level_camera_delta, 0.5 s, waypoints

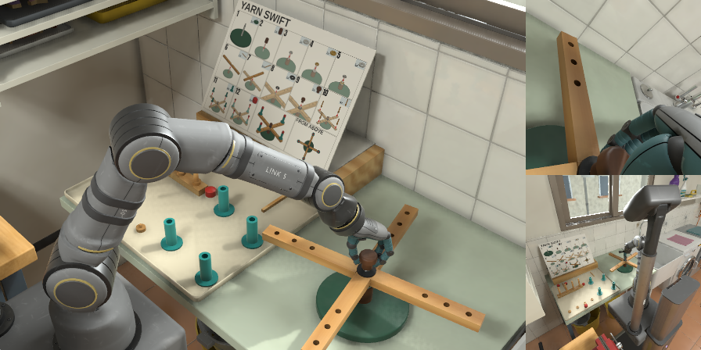R 189 864 870, -3 100 0, 99 3 17, 19, tips 15 24 104, 18 55 105, 4 55 105. Base. Camera 991, 0 61 79, 100 0 0

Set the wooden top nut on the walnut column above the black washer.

R503491500499636497487t501508499i499491498m500496499 B500500500
